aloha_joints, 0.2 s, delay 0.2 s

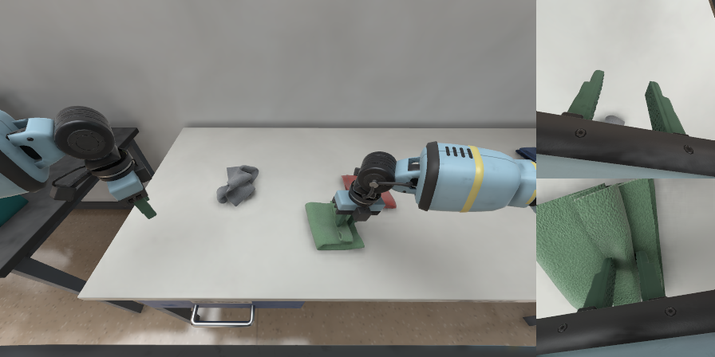R joints 119 46 -111 106 -93 69 59, 483 -229 833, 0 4 -100, 0 -100 -4, 26. L joints 125 61 -100 113 93 -86 2, 463 304 944, 1 -1 -100, 77 64 0, 50. Torso joints 411. Base. Head 0 46. Camera 192 0 1318, 70 0 -72, 0 -100 0
[2.189, 1.063, -1.741, 1.978, 1.629, -1.501, 0.033, 0.46, 2.073, 0.810, -1.943, 1.850, -1.615, 1.200, 1.034, 0.23, 0.411, 0.000, 0.000, 0.000, 0.001, 0.798]

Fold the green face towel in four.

[2.189, 1.062, -1.740, 1.978, 1.630, -1.501, 0.033, 0.46, 2.087, 0.847, -1.951, 1.859, -1.627, 1.231, 1.010, 0.30, 0.411, 0.000, 0.000, 0.000, 0.001, 0.799]
